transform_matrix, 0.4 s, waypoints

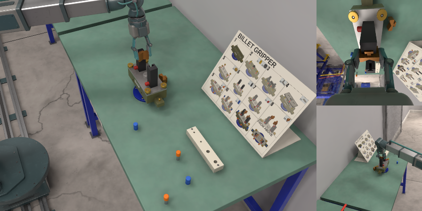R 715 -334 188, -1 -27 -96, 100 -3 0, 43. Base. Camera 273 -1321 1027, 32 61 -73, 89 -46 0
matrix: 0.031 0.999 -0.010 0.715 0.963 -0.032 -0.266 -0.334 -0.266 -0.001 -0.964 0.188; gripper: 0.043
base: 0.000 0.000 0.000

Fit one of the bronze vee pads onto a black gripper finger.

matrix: 0.031 0.999 -0.009 0.715 0.963 -0.032 -0.266 -0.334 -0.266 0.000 -0.964 0.182; gripper: 0.034
